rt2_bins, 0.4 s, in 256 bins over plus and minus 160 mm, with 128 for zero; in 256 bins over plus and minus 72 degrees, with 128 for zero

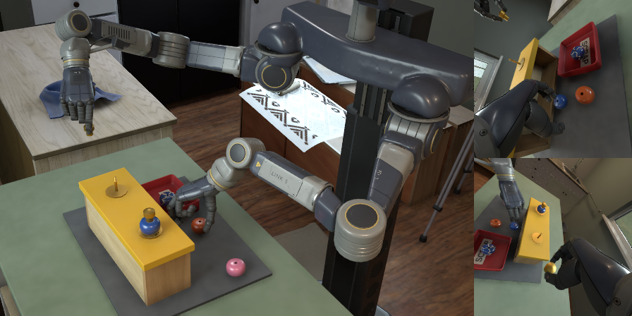R 556 -371 248, 0 0 -100, 49 87 0, 10, tips 15 30 125, 15 65 125, 7 45 63, -10 43 56, -22 42 51. L 465 -84 79, 21 11 -97, -47 88 0, 54, tips 15 -12 124, 24 -82 126, 6 -81 125, -10 -40 66, -21 -39 60. Base. Camera 1108 769 957, -56 -62 -54, -75 66 3

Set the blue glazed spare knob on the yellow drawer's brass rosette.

0 128 128 128 128 128 128 255 128 128 128 128 128 128 128 128 128 128 128 128 128 128 128 144 113 126 135 114 105 110 128 128 128 128 128 128 128 128 128 128 128 128 128 128 128 128 128 128
